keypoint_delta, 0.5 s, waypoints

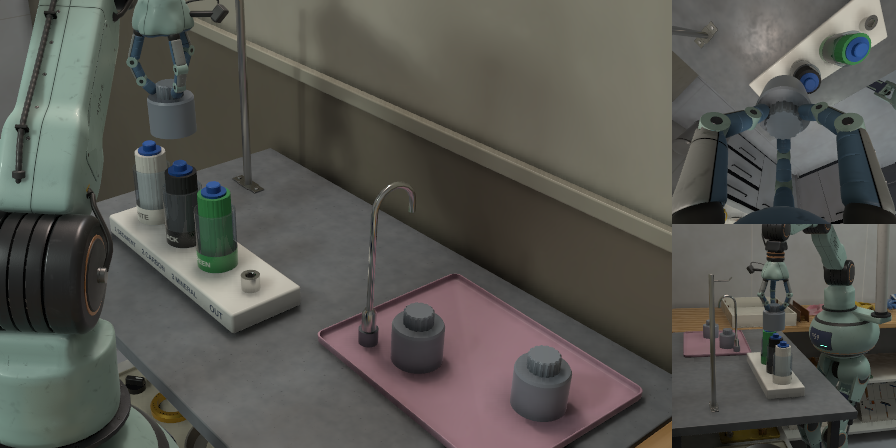R -267 531 1411, 1 100 -1, -46 -1 -89, 38, tips 0 -27 146, 23 13 146, -23 13 147. Base. Camera 1647, 0 49 87, 100 0 0

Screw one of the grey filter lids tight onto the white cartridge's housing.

R448522523484499492515499511t500517494i480488491m520486489 B499500500
